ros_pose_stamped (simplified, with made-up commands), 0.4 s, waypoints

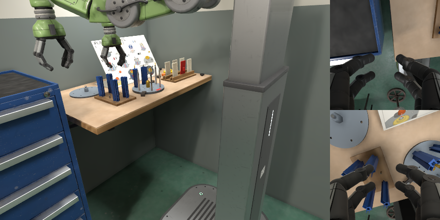R 609 0 962, -2 0 -100, -32 -95 1, 39, tips 18 -27 147, 18 27 146, -18 27 146, -18 -27 146. L 468 355 1037, 0 0 -100, -16 -99 0, 37, tips 18 27 147, 18 -26 146, -18 -26 146, -18 26 146. Base. Camera -315 698 1179, 59 -70 -40, -77 -63 -4
right_pose: {position: {x: 0.6085, y: -0.0003, z: 0.9616}, orientation: {x: 0.987, y: -0.163, z: -0.008, w: 0.002}}
right_gripper: {position: 0.0386}
right_thumb: {thumb_x: 0.0184, thumb_y: -0.0272, thumb_z: 0.1466}
right_index: {index_x: 0.0184, index_y: 0.0274, index_z: 0.1464}
right_middle: {middle_x: -0.0184, middle_y: 0.0271, middle_z: 0.1464}
right_ring: {ring_x: -0.0184, ring_y: -0.0272, ring_z: 0.1462}
left_pose: {position: {x: 0.4675, y: 0.3550, z: 1.0366}, orientation: {x: -0.997, y: 0.078, z: -0.002, w: 0.002}}
left_gripper: {position: 0.0373}
left_thumb: {thumb_x: 0.0184, thumb_y: 0.0268, thumb_z: 0.1470}
left_index: {index_x: 0.0184, index_y: -0.0264, index_z: 0.1461}
left_middle: {middle_x: -0.0184, middle_y: -0.0264, middle_z: 0.1461}
left_ring: {ring_x: -0.0184, ring_y: 0.0264, ring_z: 0.1461}
base: {forward: 0.0000, left: 0.0000, turn_left: 0.000}

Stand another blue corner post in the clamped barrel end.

right_pose: {position: {x: 0.6134, y: 0.0341, z: 0.9547}, orientation: {x: 1.000, y: -0.012, z: -0.003, w: -0.002}}
right_gripper: {position: 0.0383}
right_thumb: {thumb_x: 0.0184, thumb_y: -0.0264, thumb_z: 0.1466}
right_index: {index_x: 0.0184, index_y: 0.0273, index_z: 0.1464}
right_middle: {middle_x: -0.0184, middle_y: 0.0272, middle_z: 0.1463}
right_ring: {ring_x: -0.0184, ring_y: -0.0273, ring_z: 0.1461}
left_pose: {position: {x: 0.4673, y: 0.3554, z: 1.0359}, orientation: {x: -0.997, y: 0.079, z: -0.001, w: 0.001}}
left_gripper: {position: 0.0371}
left_index: {index_x: 0.0184, index_y: -0.0267, index_z: 0.1462}
left_middle: {middle_x: -0.0184, middle_y: -0.0267, middle_z: 0.1462}
left_ring: {ring_x: -0.0184, ring_y: 0.0267, ring_z: 0.1462}
